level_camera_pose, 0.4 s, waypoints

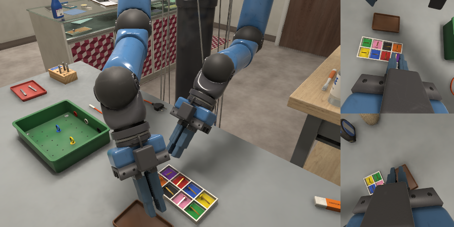R -25 406 289, 30 82 -49, -86 0 -52, 10. L 13 429 461, -47 73 -49, -72 0 69, 10. Camera 503, 0 57 82, 100 -1 0
R494601322530582451414500448010 L503607365453573451428500569010

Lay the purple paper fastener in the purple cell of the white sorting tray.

L508595370463584460428500569010
